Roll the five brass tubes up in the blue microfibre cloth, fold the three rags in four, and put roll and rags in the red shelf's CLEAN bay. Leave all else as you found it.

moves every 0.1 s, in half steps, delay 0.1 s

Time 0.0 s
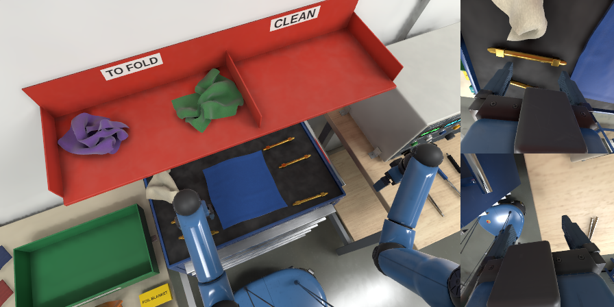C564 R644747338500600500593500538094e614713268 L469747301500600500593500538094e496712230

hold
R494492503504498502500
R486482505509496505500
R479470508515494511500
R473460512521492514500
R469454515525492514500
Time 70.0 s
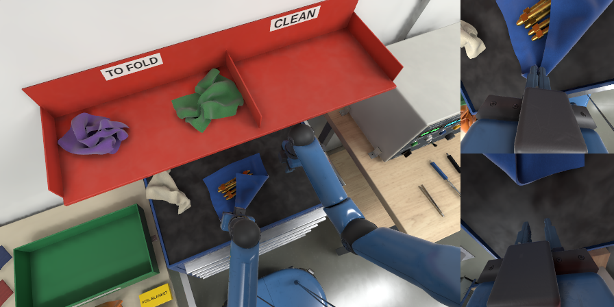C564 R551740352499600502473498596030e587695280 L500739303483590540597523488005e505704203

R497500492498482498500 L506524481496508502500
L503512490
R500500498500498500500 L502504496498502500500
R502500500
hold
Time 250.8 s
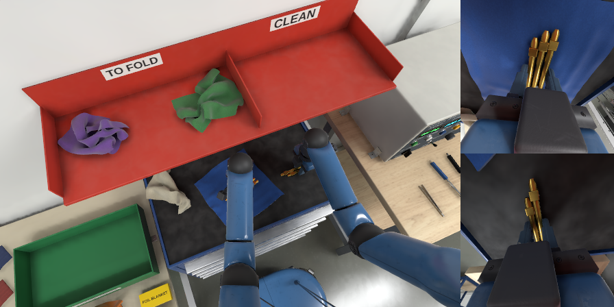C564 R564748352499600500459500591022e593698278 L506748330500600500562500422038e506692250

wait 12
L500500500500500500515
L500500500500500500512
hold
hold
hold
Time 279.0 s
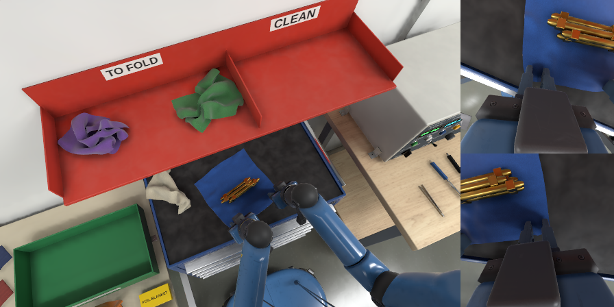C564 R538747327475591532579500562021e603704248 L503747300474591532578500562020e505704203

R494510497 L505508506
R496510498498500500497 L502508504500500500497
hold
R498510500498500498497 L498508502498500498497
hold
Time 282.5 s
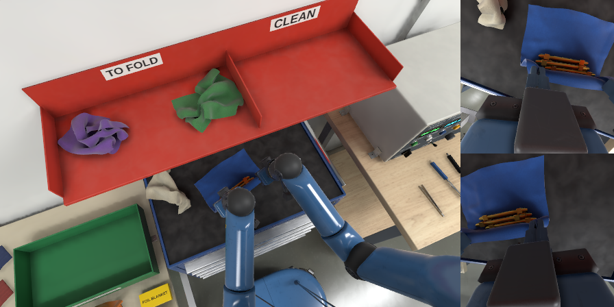C564 R526731341478593528579500562004e588700266 L493731315478593528579500562004e505702223

R491500509 L491502509
R489500513 L489502513
R487502513 L489502513
R489504513 L489502513
R489504513498500498500 L491504513498500500500
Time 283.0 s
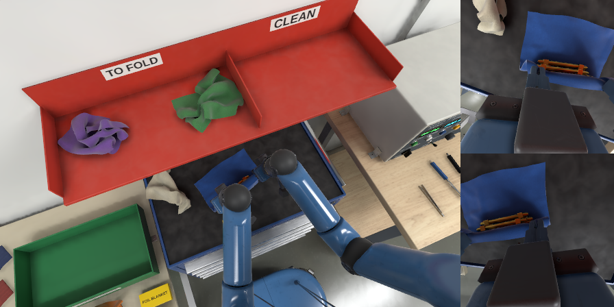C564 R523732344478594528579500562004e586699269 L490732318478593528579500562004e505702225

R489504515 L491506513498500498500
R491506513 L491508513
R491508511 L491508513
R493508509 L491506509
R495506507 L494504505
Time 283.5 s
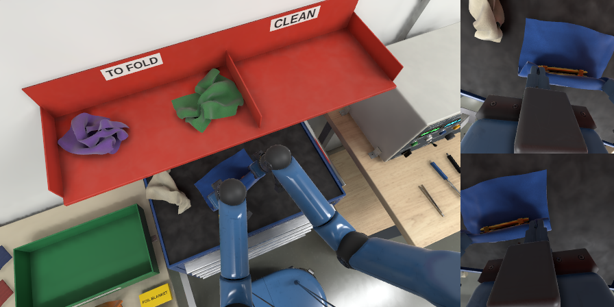C564 R520734347479594527579500562004e583697272 L488734322479594527579500562004e504701229

L498502502
hold
hold
hold
R500500500498500500522 L500500500498500500522
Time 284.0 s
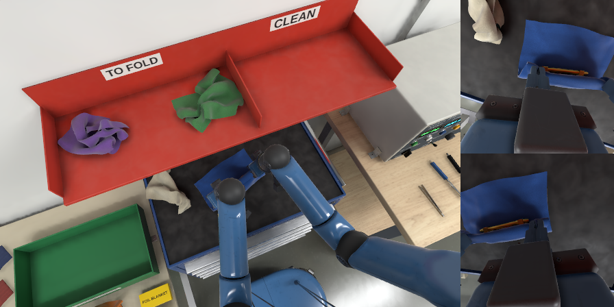C564 R520734348479594527579500562004e582697273 L487734322479594527579500562004e504701229

hold
hold
hold
hold
hold
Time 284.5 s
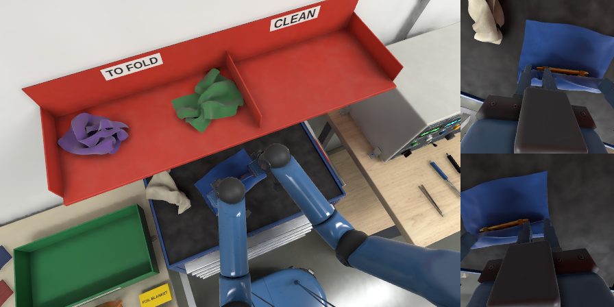C564 R520735348479594526579500562026e582697273 L487735322479594526579501562026e504701230

hold
hold
hold
hold
hold
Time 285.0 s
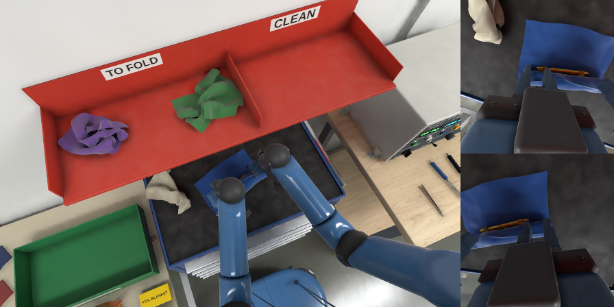C564 R520734348479594526579500562026e582697273 L487734322479594526579501562026e504701230

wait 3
R498496504502500500500 L496496504502500502500
R495492510504500502500 L491492507504500502500
R491492515506500503500 L485492511506500501500
R492494519509500505500 L481494516506500503500
R488496523507500505500 L480496518504500504500
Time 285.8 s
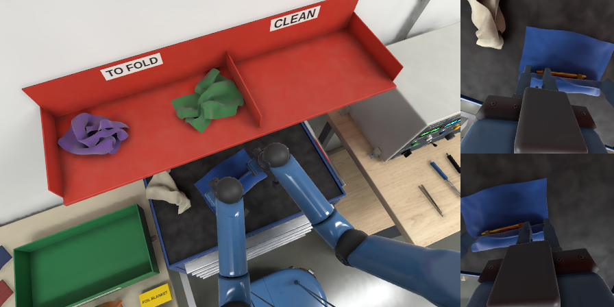C564 R518733351477593530579499562026e582697274 L485733324477593529579500562026e504701230

R486498525507500505500 L480498520
R486500525507500505500 L482500520502500502500
R486500523506500503500 L482502520
R488500519504500504500 L483500516502500502500
R491500513502500504500 L487500511
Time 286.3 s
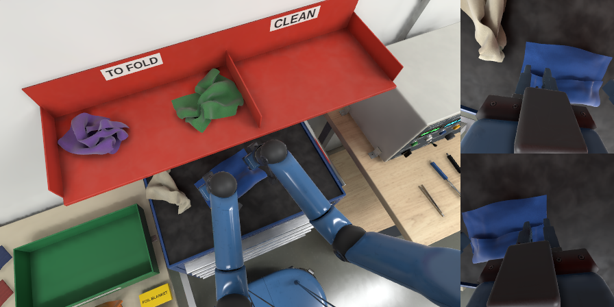C564 R514733357473590535578499562026e580695276 L479733330476592531579500562026e502699234

R497500506502500502500 L494500505
hold
hold
hold
R495504507 L495504507
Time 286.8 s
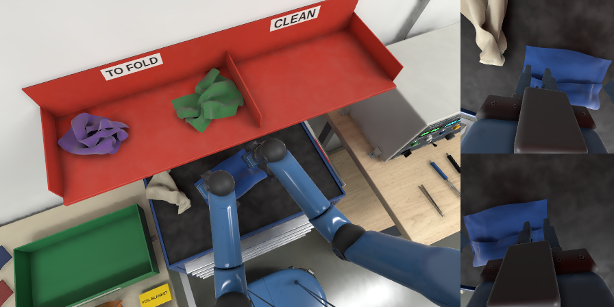C564 R514733359472589536578500562026e580695277 L478733331475592532579500562026e502699235

R489510515 L487510513
R482516524498500498500 L482516520
R479520530496500498500 L478520524498500498500
R479520530496500498500 L476522526
R480520528 L478520526498500498500
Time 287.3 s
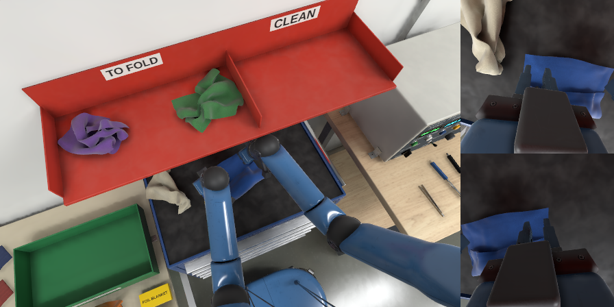C564 R509737364473590534578500562026e576692282 L474737336476592531579500562026e500698239

R482520524496500496500 L484520520498500498500
R485520517494500497500 L487520515498500498500
R489520513494500497500 L491520511
R493520511495500494500 L493518509
R495516507498500496500 L495518507500500498500
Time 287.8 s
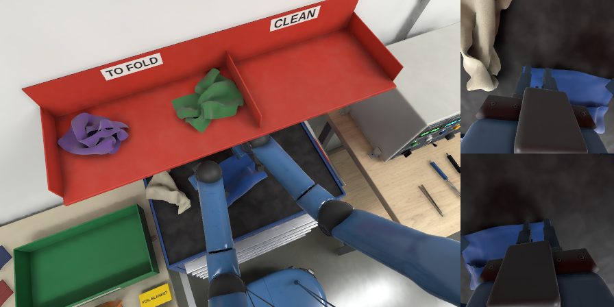C564 R505743370476593529579500562026e570685290 L470743340477593529579500562026e498695245

R496514502498500498500 L496516504
R498512500 L498512502
R500508500 L500506500
R500504500
hold
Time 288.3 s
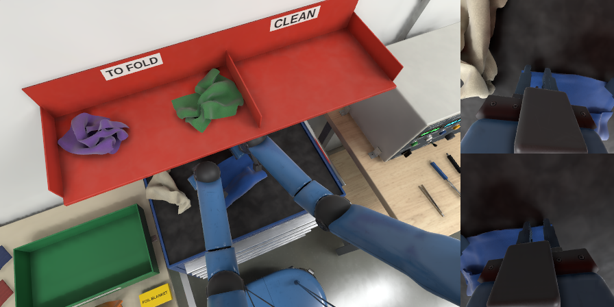C564 R504747371478593528578500562026e567682293 L469747342478593529579499562026e497694246

hold
L500502500
hold
R500504500 L500502500
R498506502 L500504500
R498508502
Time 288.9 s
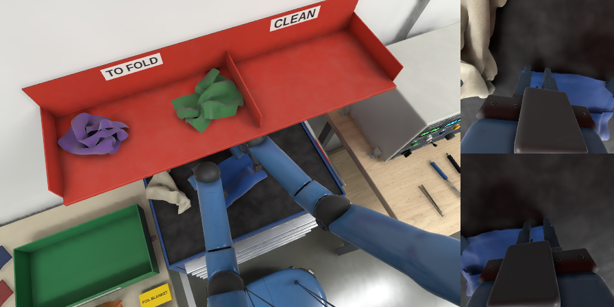C564 R504747371478593528579500562026e567681293 L469747341478593529579499562026e497694246

R498510502
L498504502
R500510502
hold
hold
R498510500500500500497 L500504502498500500497
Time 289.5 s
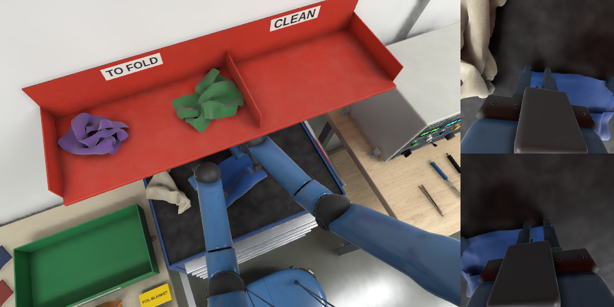C564 R504747371478593528578500562026e567681293 L469747341478593529579499562026e497694246

L500506504
R496510498 L503506506
R494510497 L503506508500500500497
R494510497498500500497 L503508506500500500497
R494512497 L505506506
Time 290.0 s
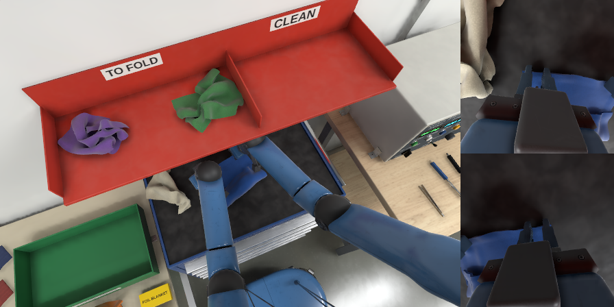C564 R503747371477593529578500562020e566681293 L470747342477593529579500562020e497693247

R494512497500500500497 L505506506500500500497
R493510495 L505508506
R496512496498500500497 L503508506500500498497
L502508504
R500512498500500498497 L500508502500500500497
